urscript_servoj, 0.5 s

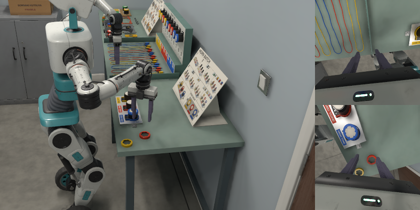R joints 110 92 -104 126 93 -95 -21, 317 -400 84, 0 1 -100, 82 -58 -1, 67. L joints 137 47 -126 130 -65 73 -119, 330 194 131, 0 0 -100, -13 -99 0, 60. Torso joints 341. Base. Camera -80 -1683 937, 30 81 -50, 95 -32 5
servoj([1.9250, 1.6134, -1.8169, 2.1956, 1.6314, -1.6618, -0.3700]) # right
rq_move(121) # right
servoj([2.3913, 0.8243, -2.1994, 2.2674, -1.1334, 1.2752, -2.0691]) # left
rq_move(135) # left
set_torso([0.341])
set_base([0.000, 0.000, 0.0000])

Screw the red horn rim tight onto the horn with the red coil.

servoj([2.0143, 1.6666, -1.9535, 2.1070, 1.5719, -1.6391, -1.3358]) # right
servoj([2.3915, 0.8259, -2.1923, 2.2656, -1.1296, 1.2825, -2.0695]) # left
set_torso([0.339])
